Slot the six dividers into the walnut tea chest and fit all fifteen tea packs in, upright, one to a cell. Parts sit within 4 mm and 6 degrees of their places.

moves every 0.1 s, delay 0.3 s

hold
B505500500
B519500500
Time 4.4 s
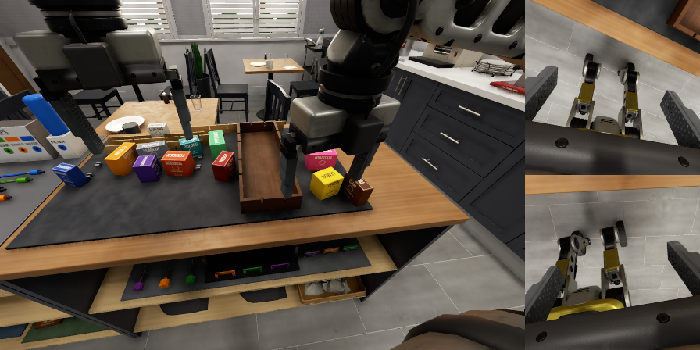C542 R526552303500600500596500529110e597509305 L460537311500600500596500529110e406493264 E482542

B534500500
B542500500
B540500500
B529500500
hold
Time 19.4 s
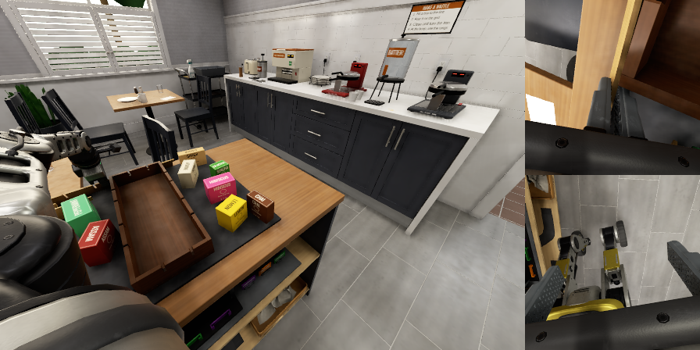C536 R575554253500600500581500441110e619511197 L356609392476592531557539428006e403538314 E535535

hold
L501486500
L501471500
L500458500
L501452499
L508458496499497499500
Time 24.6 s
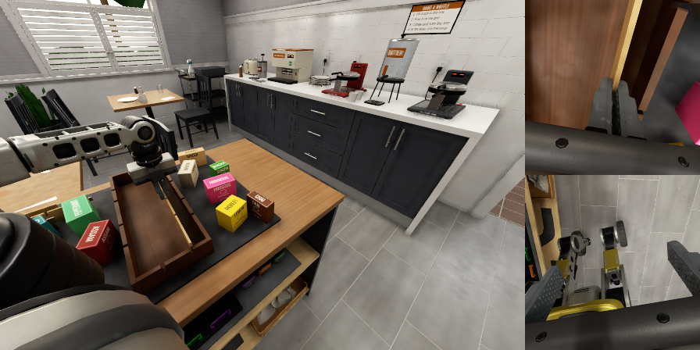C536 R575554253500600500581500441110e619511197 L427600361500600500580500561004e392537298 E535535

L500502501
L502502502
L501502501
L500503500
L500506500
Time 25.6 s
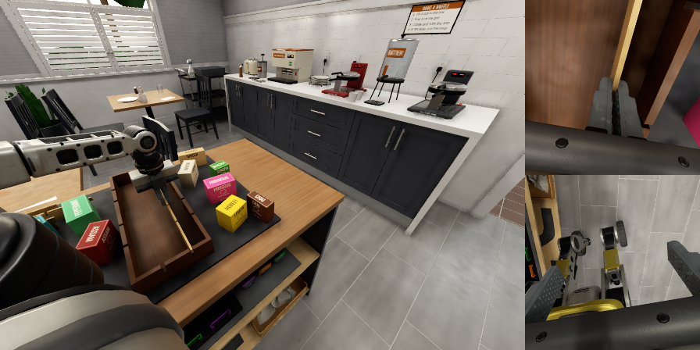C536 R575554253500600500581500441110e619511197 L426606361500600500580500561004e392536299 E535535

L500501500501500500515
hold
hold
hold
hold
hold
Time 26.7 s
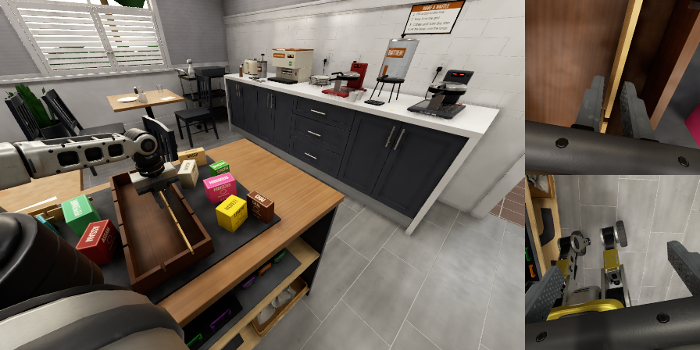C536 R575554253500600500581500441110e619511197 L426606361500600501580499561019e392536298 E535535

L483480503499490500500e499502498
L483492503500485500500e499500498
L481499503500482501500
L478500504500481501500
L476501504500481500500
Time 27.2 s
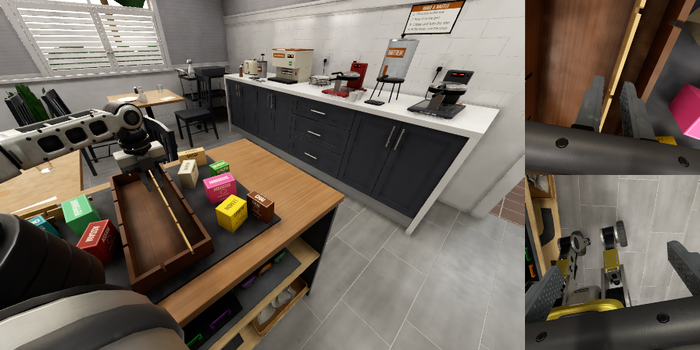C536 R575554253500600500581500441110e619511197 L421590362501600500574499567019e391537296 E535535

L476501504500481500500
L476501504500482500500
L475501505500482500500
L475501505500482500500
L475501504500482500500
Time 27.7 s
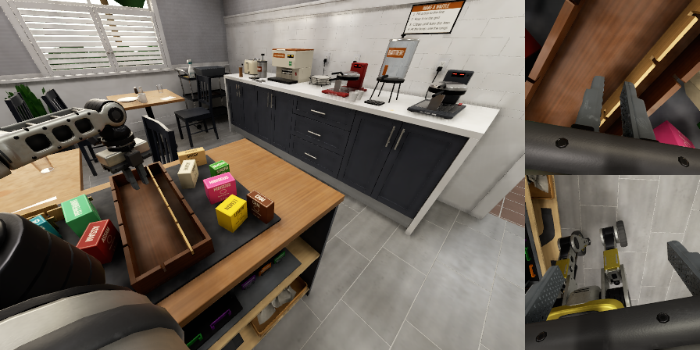C536 R575554253500600500581500441110e619511197 L410590364500600500546500589019e390537294 E535535

L475501504500482500500
L475501504500481501500
L476501505500481501500
L476500505500482500500
L475500504500482500500
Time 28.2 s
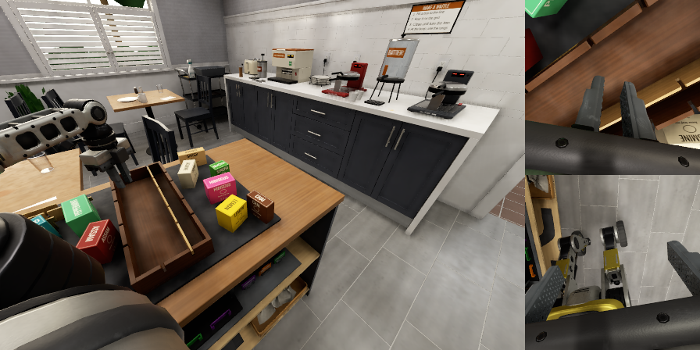C536 R575554253500600500581500441110e619511197 L396590366501600500514500599019e390537294 E535535

L475501504500482500500
L475501504500482500500
L476501504500482501500
L476501504500481501500
L475501504500482500500
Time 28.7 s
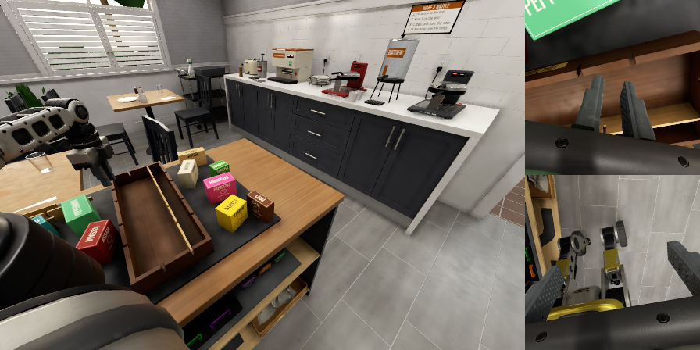C536 R575554253500600500581500441110e619511197 L382590369501600500478500598019e392536298 E535535

L477501504501483500500
L480501504500485501500
L484501503500488501500
L489500503500492500500
L494500501500496500500
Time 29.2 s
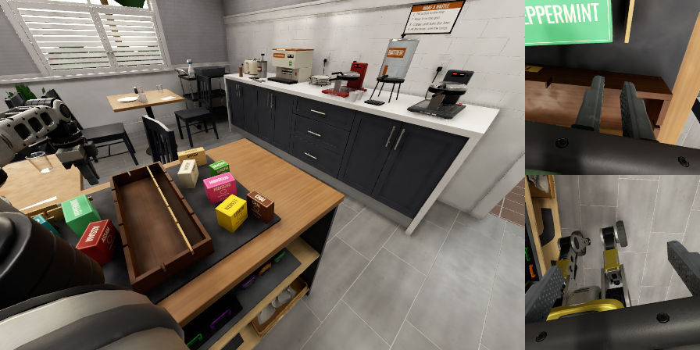C536 R575554253500600500581500441110e619511197 L369591371501600500446500584019e395535304 E535535

hold
hold
hold
B500500496
B500500482
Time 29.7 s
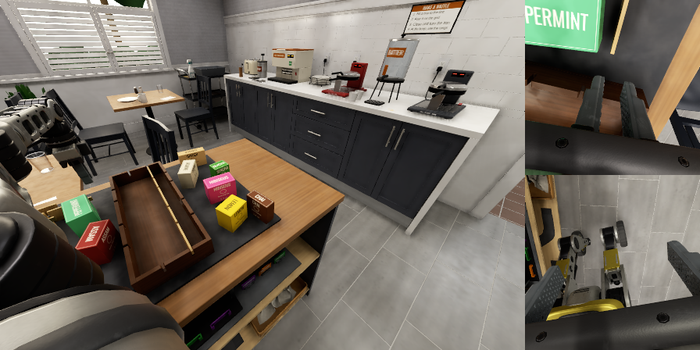C536 R575554253500600500581500441110e619511197 L364591372501600500436500577019e399534310 E535535

L501500501 B500500464
B500500449
R501500499 L501499501 B500500442
B500500442
L500500500 B500500448
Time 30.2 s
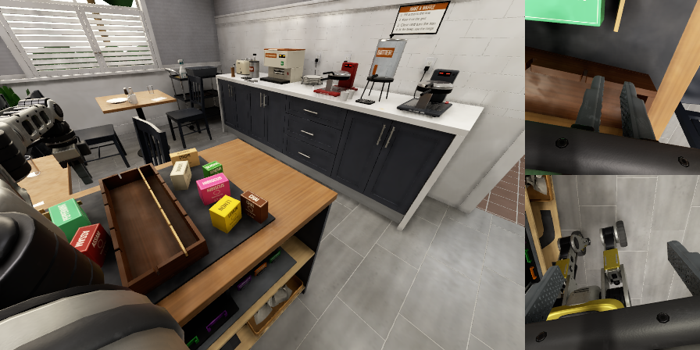C536 R575554253500600500581500441110e619511197 L364591373501600500436500577019e400534310 E535535

B500500461
B500500480
R499500501 L498500499 B496500495
B487500501
L498500498 B475500502
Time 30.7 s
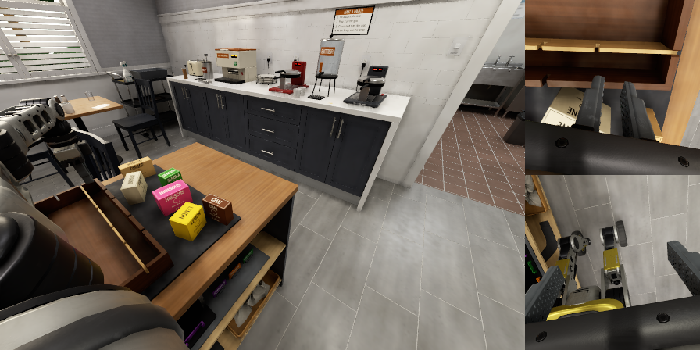C536 R575554253500600500581500441110e619511197 L364591373500600500436500577019e400534310 E535535

L499500498 B463500501
B453500500
B445500500
B439500501
B436500501
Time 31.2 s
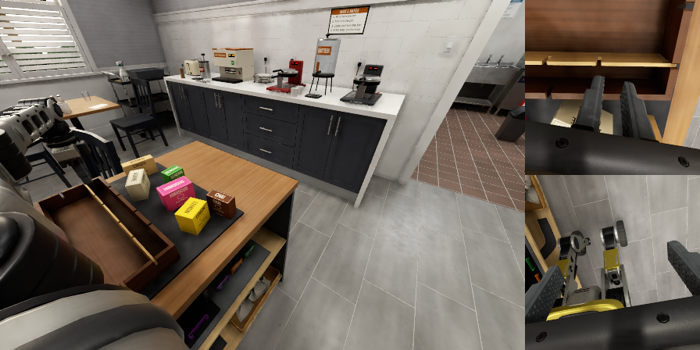C536 R574554253500600500581500441110e619511197 L364591372500600500436500577019e399534310 E535535

B437500501
B439500501
B444500501
B451500501
B461500500
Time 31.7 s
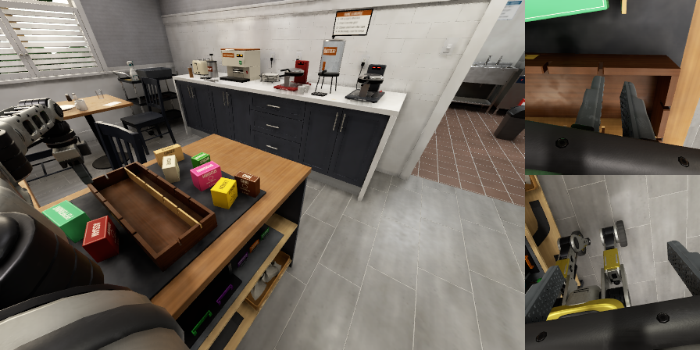C536 R575554253500600500581500441110e619511198 L364591373500600500436500577019e400534310 E535535

B472500500
B484500500
B495500504
B500500515
B501500533
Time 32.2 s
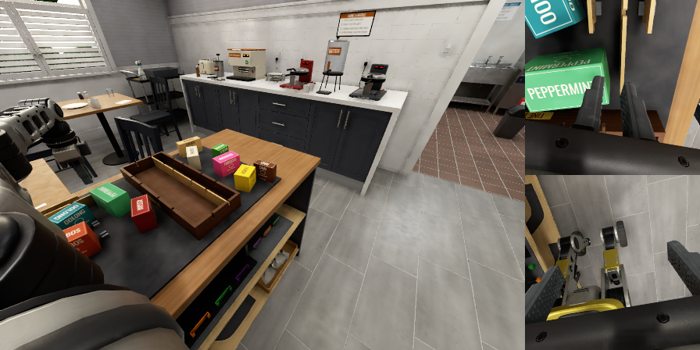C535 R575554253500600500581500441110e619511198 L364591373501600500436500577019e400534310 E535535

L498500498 B500500548
R499500500 B500500557
R500500501 L499500499 B500500556
R500500501 B500500548
B499500533
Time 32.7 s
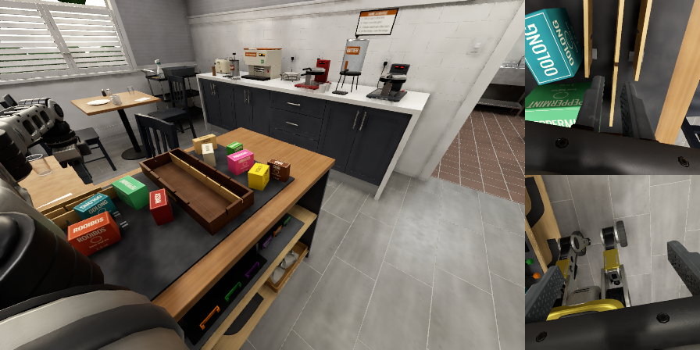C536 R575554253500600500581500441110e619511197 L364591372500600500436500577019e399534310 E535535

R500500499 L501500501
L502500502
hold
hold
hold
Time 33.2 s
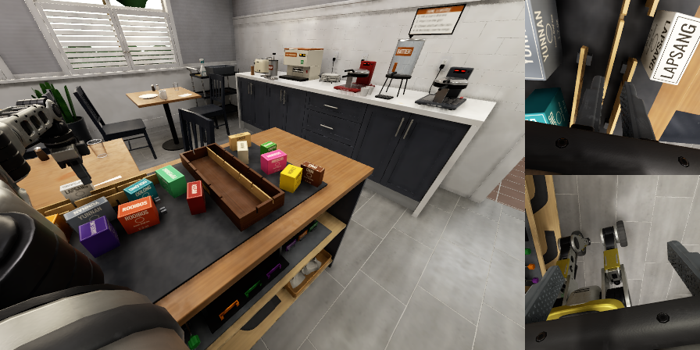C536 R575554253500600500581500441110e619511198 L364591372501600500436500577019e399534310 E535535

hold
hold
L501514500
L501528500
L502533500500501500500
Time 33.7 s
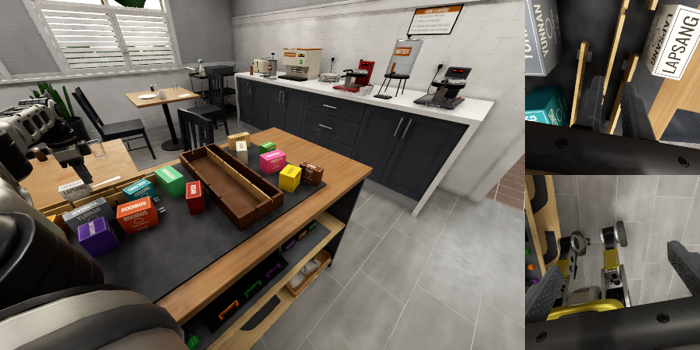C536 R575554253500600500581500441110e619511197 L364591373500600500436500577019e400534310 E535535

L502530500
L501524500
L501517500
L500509500
hold
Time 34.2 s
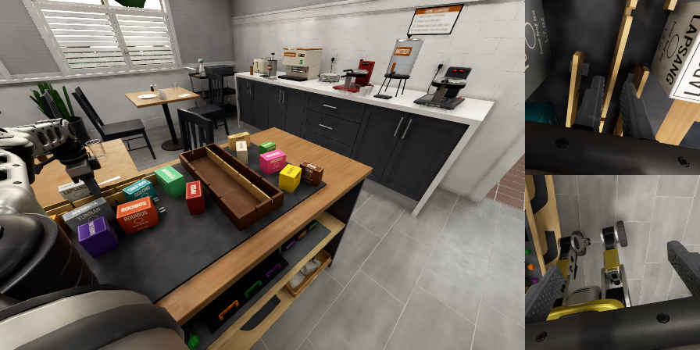C536 R575554253500600500581500441110e619511197 L365605372500600500437500577019e401536311 E535535

L500500500
L500500500500500500491
L500500500
hold
L500500500500500500496
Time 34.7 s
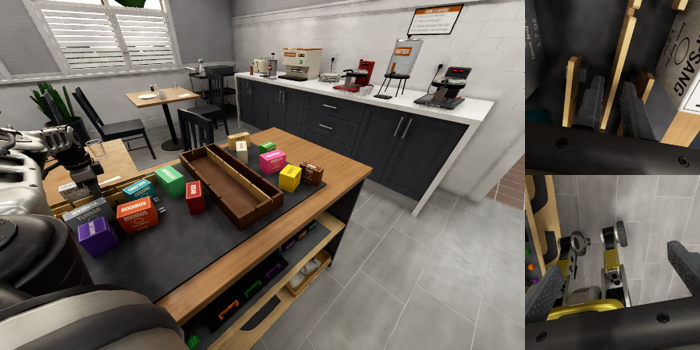C536 R575554253500600500581500441110e619511197 L365609373500600500437500577019e402537313 E535535

hold
L500500500500500500497
hold
hold
hold
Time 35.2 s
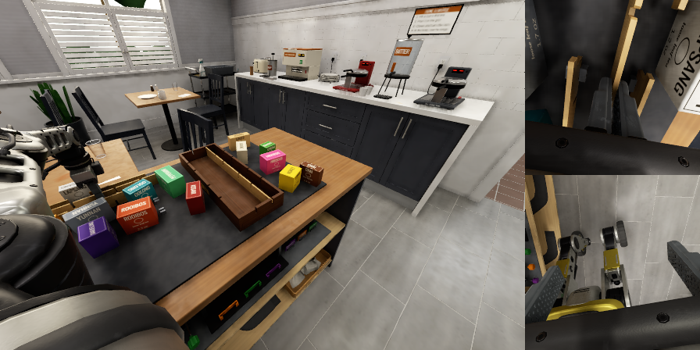C536 R575554253500600500581500441110e619511197 L365609372500600500437500577004e402537313 E535535

hold
L500486500
L501470500
L501458500
L502453500
L510459502500503500500
L520469505500507500500
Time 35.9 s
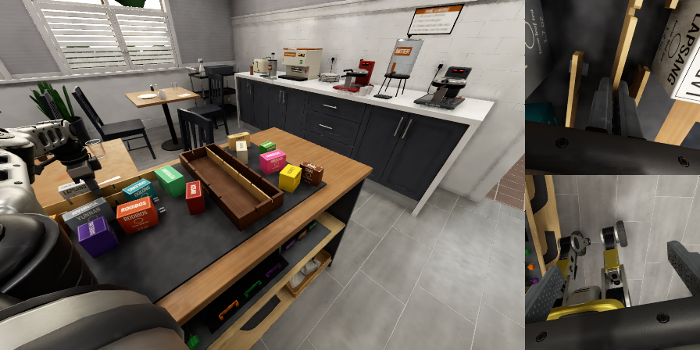C536 R575554253500600500581500441110e619511197 L365603373500600500437500577004e400536311 E535535

L527481508499512500500
L531491508499517500500
L536498509500519500500
L538500510500519500500
L540500511500519500500
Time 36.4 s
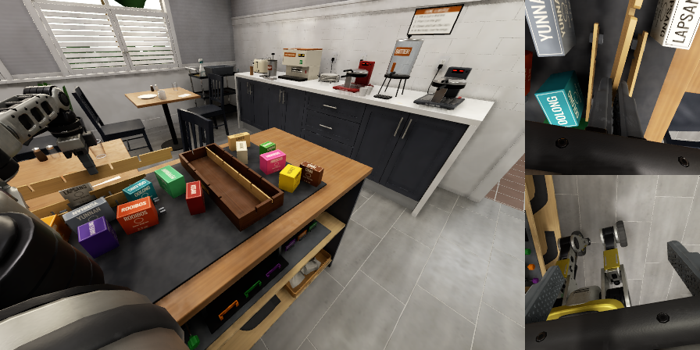C536 R575554253500600500581500441110e619511198 L372584375500600500445500583004e397534307 E535535

L541500512500519499500
L541500511500519499500
L541500511500519500500
L541499511500519500500
L541499511500519500500
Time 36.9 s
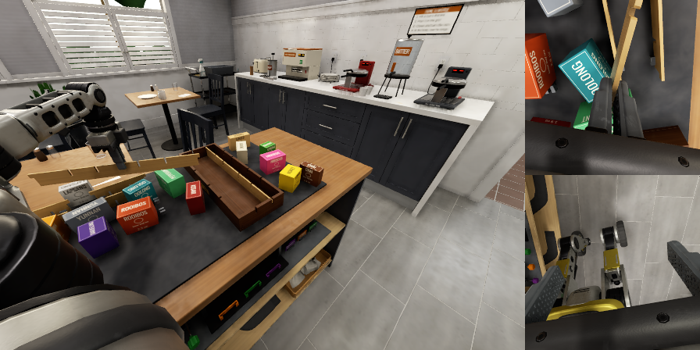C536 R575554253500600500581500441110e619511197 L393583380500600500478500598004e398534308 E535535

L540500511500519500500
L540500511500518500500
L540499511500518500500
Re500500500 L541499511500519500500e517495516
L541500511500519500500
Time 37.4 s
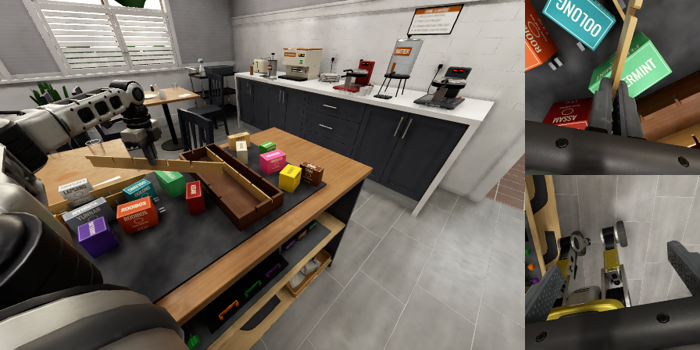C536 R575554253500600500581500441110e619511197 L416583385499600500514500599004e403533314 E535535

L540499512501519499500
L540500511500519499500
L540500511500519500500
L539501511500519500500
L536502510501517500500
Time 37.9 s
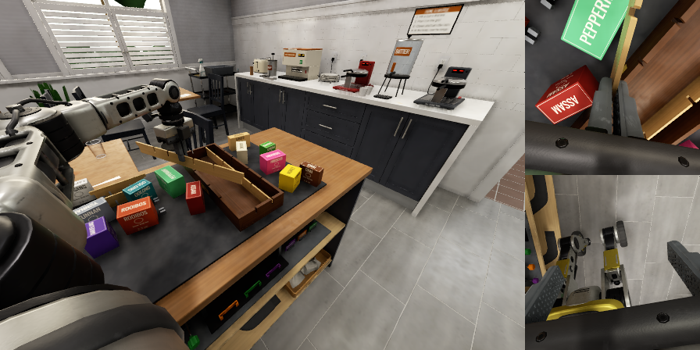C536 R575554253500600500581500441110e619511197 L438583391500600500548500588004e413532323 E535535

L529508508501513500500
L522514506500509500500
L512519503500505500500
L504518501
L499511500
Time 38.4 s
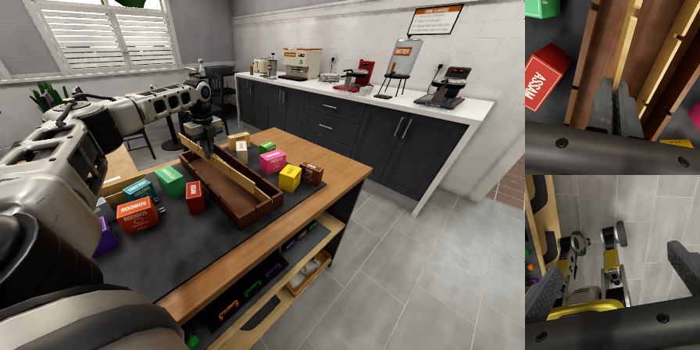C536 R575554253500600500581500441110e619511197 L458584396500600501574500567004e426532331 E535535

hold
L500500500
hold
L500500500
L500503500500501500500
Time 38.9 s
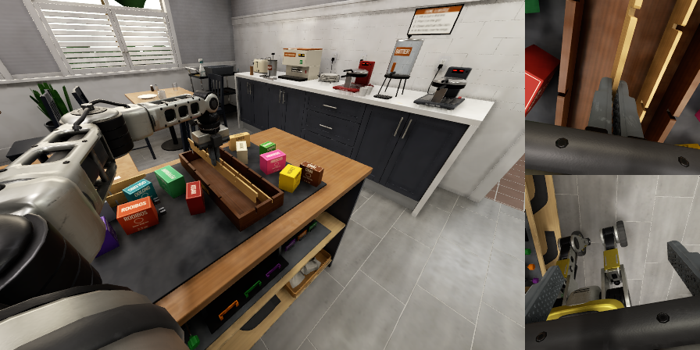C536 R575554253500600500581500441110e619511197 L461592397500600501577500564004e429534332 E535535

L500505500500503501500
L500506500
L500506500
L501504498e498498500
L503501497
L502500498
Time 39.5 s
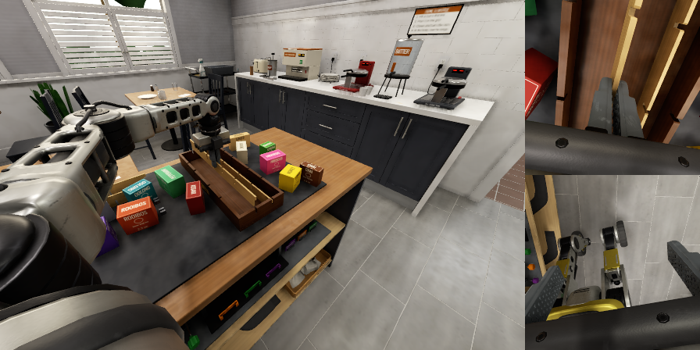C536 R575554253500600500581500441110e619511197 L461594397499600501578500562004e429535332 E535535

L501502499500500499500
L500504500499500499500
L500505500499500499500
L500511500
L500516500
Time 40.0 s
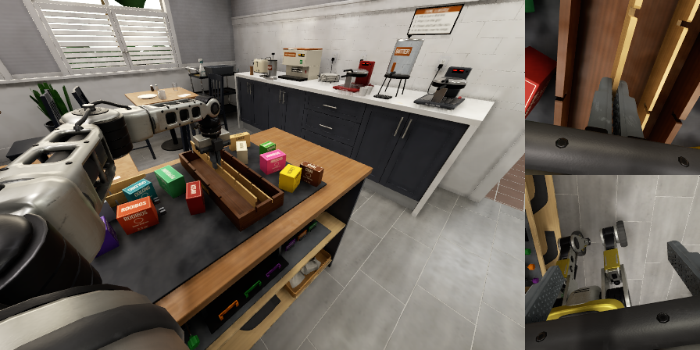C536 R575554253500600500581500441110e619511197 L462595397500600501578500562004e429534332 E535535

L499514500
L498508499
L497505498
L498503499
L501502501
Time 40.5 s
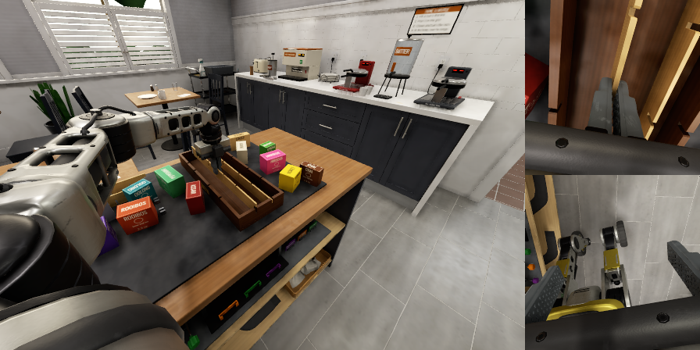C536 R575554253500600500581500441110e619511197 L461601397500600500578500562004e429537332 E535535

L502502502
L501502501
L500503500
L500507499
L500509500
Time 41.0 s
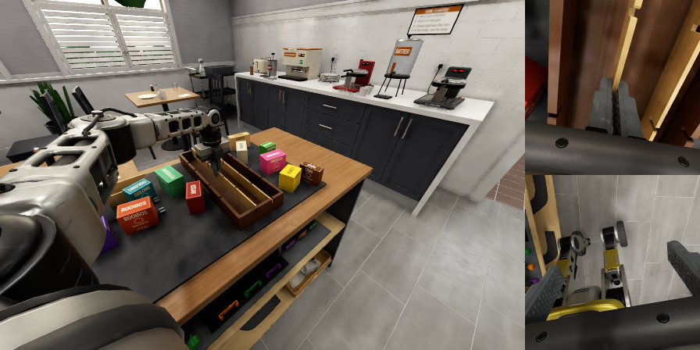C536 R575554253500600500581500441110e619511197 L461603397500600500578500562004e429537332 E535535

L500508500
L500506500
hold
hold
L500501500500500500515
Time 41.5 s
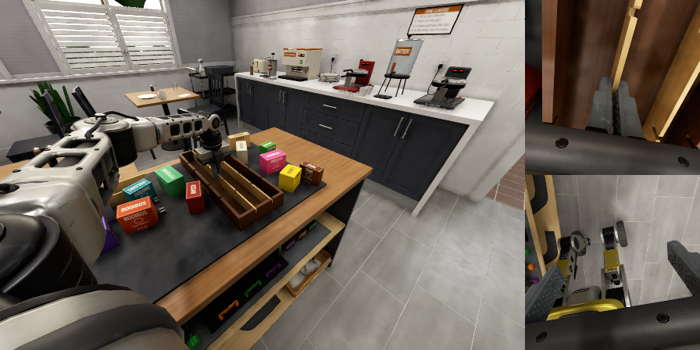C536 R575554253500600500581500441110e619511197 L461606396500600500578500562004e430539332 E535535

hold
hold
hold
L500497500
L500482500
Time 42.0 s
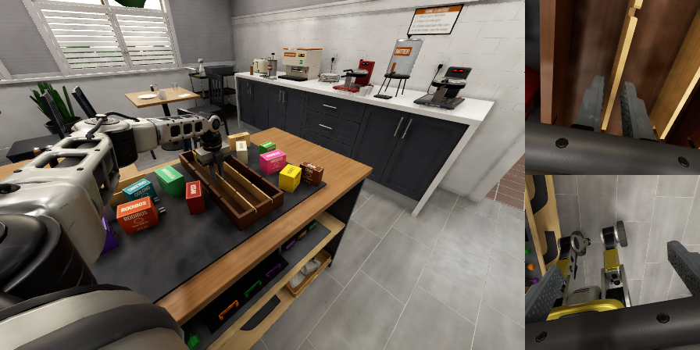C536 R575554253500600500581500441110e619511197 L461607396500600500578500562019e430539332 E535535

L499465500
L492460499500499500500
L485465498500496500503
Re500500500 L480478497500490500500e486490493
L476491497501485500500
L472498496502482500500
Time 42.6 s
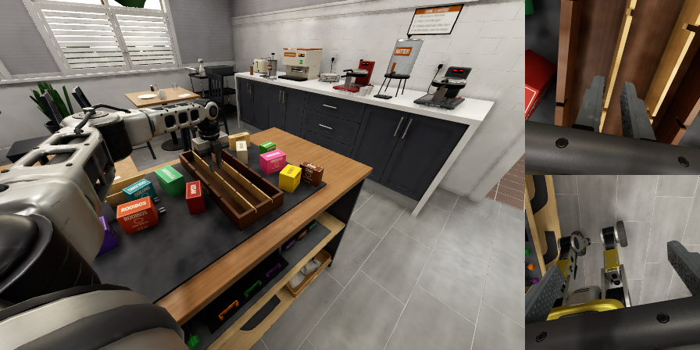C536 R575554253500600500581500441110e619511198 L460595396500600500578499563019e427535332 E535535

L468500496502482500505
L466501496501482500500
L465501495501482499500
L465501495502482499500
L465501495502482500504
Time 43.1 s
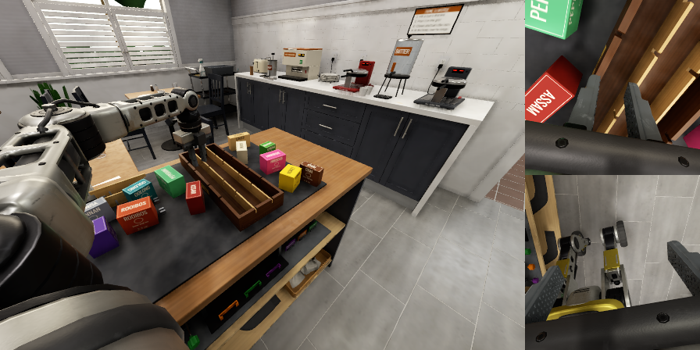C536 R575554253500600500581500441110e619511197 L446589395500600503558497581027e418533326 E535535

L466501496502482500500
L466501496502482500503
L465501495501482500500
L465501495501482500500
L465501495502482500500
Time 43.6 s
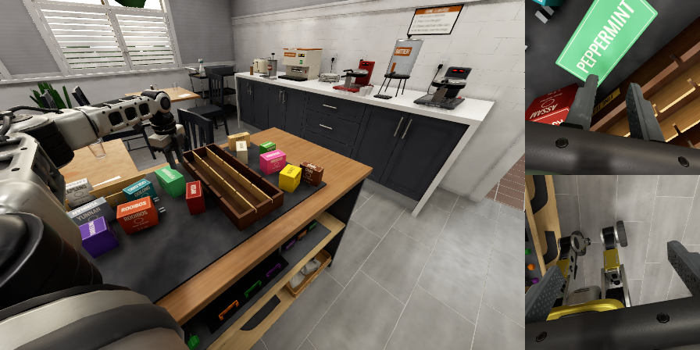C536 R575554253500600500581500441110e619511197 L427590392500600506527494596031e408534319 E535535

L465501495502482500500
L465501495502482500500
L466501496502482500503
L466501495502482500500
L465501495501482500500
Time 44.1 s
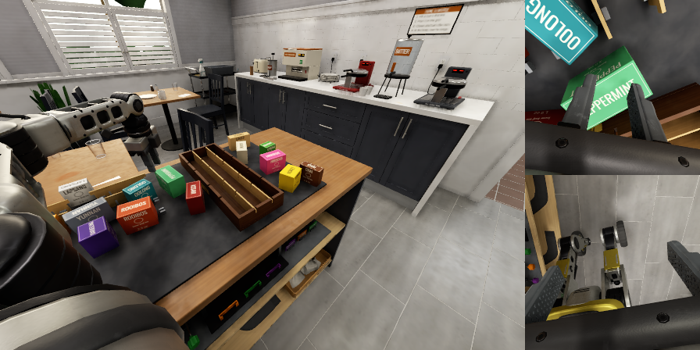C536 R575554253500600500581500441110e619511197 L407590390498600509493491599034e402534313 E535535

L465501495501482500500
L466501496502482500500
L468500496502483500500
L471500496502485500500
L478501497501489500500
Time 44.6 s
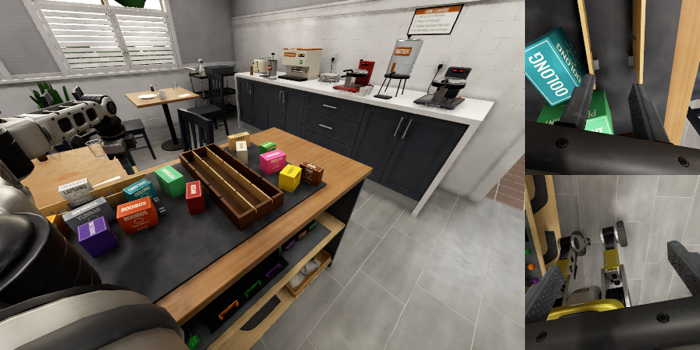C536 R575554253500600500581500441110e619511197 L388591388495599510460489591037e400534310 E535535

L484501498501492500500
L492500499
hold
hold
hold
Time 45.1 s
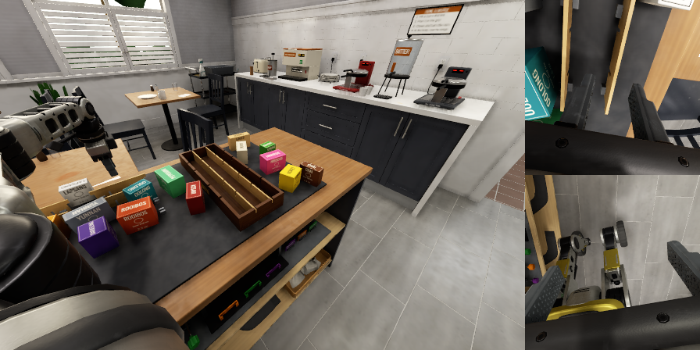C536 R575554253500600500581500441110e619511197 L374591386493599512438486578037e400534311 E535535

L513495497500499500497
L527490493500499500493
L535486491
Re500500500 L537485491500499500500e491503487
L534486492
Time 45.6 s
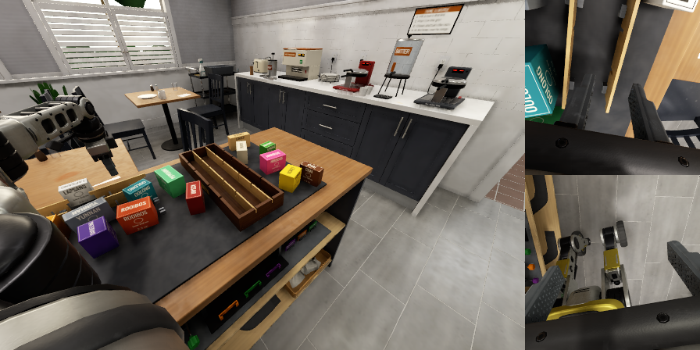C536 R575554253500600500581500441110e619511197 L378590385492599512437486577030e399534309 E535535

L530488493
L524491494
L518494496
L510497498
L503499499
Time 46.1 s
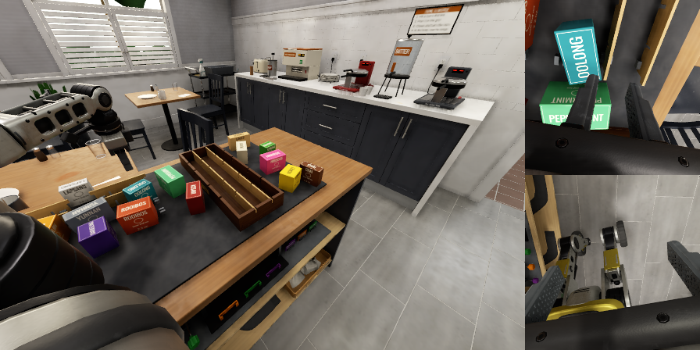C536 R575554253500600500581500441110e619511198 L395582380492599512437485576030e394535302 E535535

hold
hold
L486505503
L471511507
L462514509
L459514510
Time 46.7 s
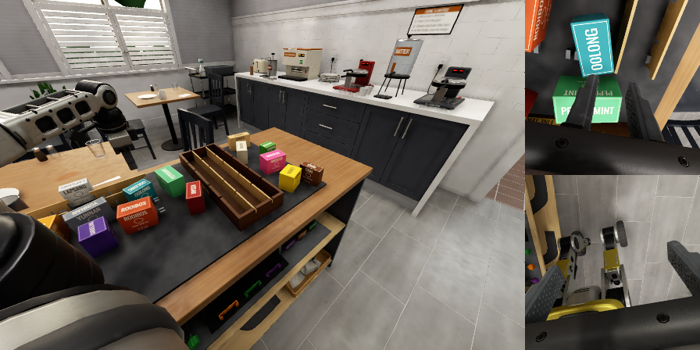C536 R575554253500600500581500441110e619511197 L399581379492599512436486576030e394534302 E535535

L461514509500501500500
L466512508
L473509506
L480506504
L490503502
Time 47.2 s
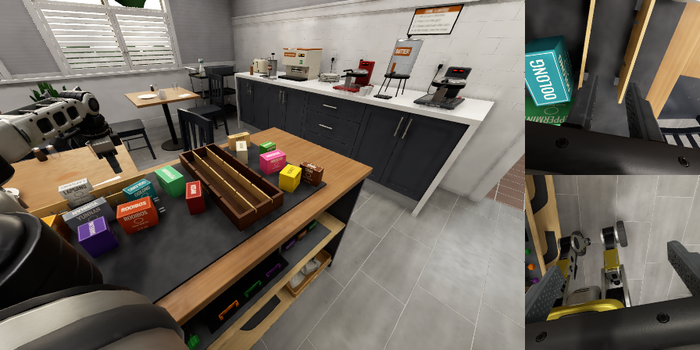C536 R575554253500600500581500441110e619511197 L380588384493599511437487576030e397534307 E535535

L497501501
hold
hold
L504513502
L507526503
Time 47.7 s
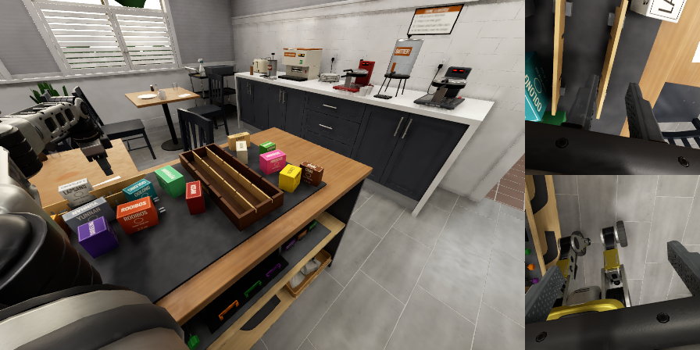C536 R575554253500600500581500441110e619511197 L371591386493599512437486577030e402534312 E535535

L505531504
L501529503
L498523502
L498516502
L499508502
